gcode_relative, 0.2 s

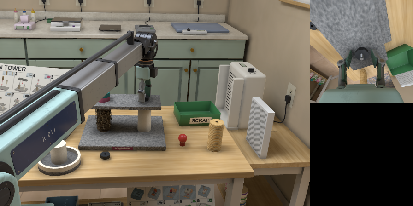R 788 -377 896, 0 0 -100, 90 -44 0, 53. Base. Camera -460 -279 1405, 91 -10 -39, -10 -99 3

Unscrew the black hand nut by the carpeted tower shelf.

G91 G1 X0.0 Y0.0 Z0.0 A0.0 B0.0 C0.0 S13.1
